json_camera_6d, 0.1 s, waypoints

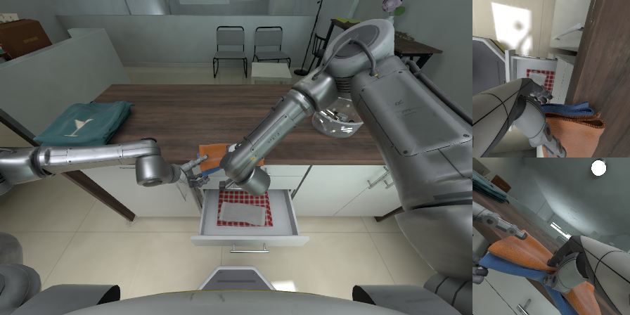R -20 8 654, -13 23 97, -24 -95 19, 8, tips 17 39 135, 24 63 137, 5 63 136, -11 55 131. L -136 39 665, 69 -38 62, 16 -76 -64, 99, tips 9 6 134, 25 -108 135, 6 -108 135, -12 -109 132. Base. Head 0 49. Camera 1378, 0 -66 -75
{"right": {"position": [-0.020, 0.008, 0.654], "rotation": [-0.963, 0.203, -0.176, -0.236, -0.953, 0.191], "gripper": 0.008, "thumb": [0.017, 0.039, 0.135], "index": [0.024, 0.063, 0.137], "middle": [0.005, 0.063, 0.136], "ring": [-0.011, 0.055, 0.131]}, "left": {"position": [-0.136, 0.039, 0.665], "rotation": [-0.706, -0.536, 0.463, 0.156, -0.755, -0.636], "gripper": 0.099, "thumb": [0.009, 0.006, 0.134], "index": [0.025, -0.108, 0.135], "middle": [0.006, -0.108, 0.135], "ring": [-0.012, -0.109, 0.132]}, "base": [0.000, 0.000, 0.000], "head": [0.001, 0.849]}

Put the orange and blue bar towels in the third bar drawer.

{"right": {"position": [-0.020, 0.008, 0.655], "rotation": [-0.965, 0.196, -0.174, -0.228, -0.954, 0.195], "gripper": 0.001, "thumb": [0.022, 0.082, 0.112], "index": [0.021, 0.036, 0.124], "middle": [0.005, 0.049, 0.129], "ring": [-0.011, 0.051, 0.129]}, "left": {"position": [-0.119, 0.031, 0.670], "rotation": [-0.721, -0.523, 0.455, 0.152, -0.760, -0.632], "gripper": 0.099, "thumb": [0.009, 0.007, 0.134], "index": [0.025, -0.108, 0.135], "middle": [0.006, -0.108, 0.135], "ring": [-0.012, -0.109, 0.132]}, "base": [0.000, 0.000, 0.000], "head": [0.014, 0.841]}
